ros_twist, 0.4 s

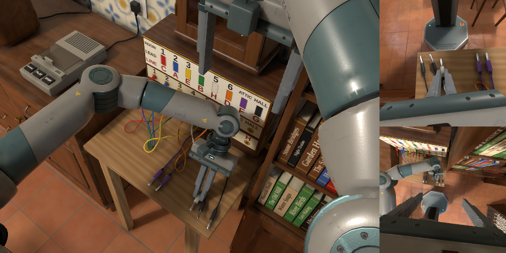R 529 -61 549, 0 0 -100, 6 -100 0, 128. L 554 6 20, -45 -7 -89, -15 99 0, 11. Base. Camera 183 -230 917, 48 37 -79, 64 -77 3

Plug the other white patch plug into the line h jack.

right_twist: {linear: {x: 0.001, y: 0.000, z: 0.000}, angular: {x: 0.00, y: 0.00, z: 0.00}}
right_gripper: {position: 0.128}
left_twist: {linear: {x: 0.010, y: -0.005, z: 0.070}, angular: {x: 0.10, y: -0.06, z: 0.24}}
left_gripper: {position: 0.000}
cmd_vel: {linear: {x: 0.000, y: 0.000}, angular: {z: 0.000}}
